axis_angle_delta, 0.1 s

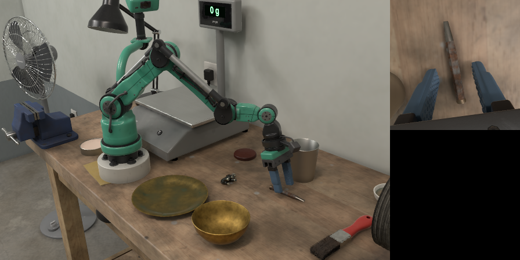R 432 -110 30, 22 -16 -96, -64 -77 -1, 36. Camera 346 -1017 571, -12 91 -40, 99 11 -5

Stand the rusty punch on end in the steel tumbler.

position: -1.5 1.3 -0.1; rotation: -0.69 -0.73 0.00 9.9
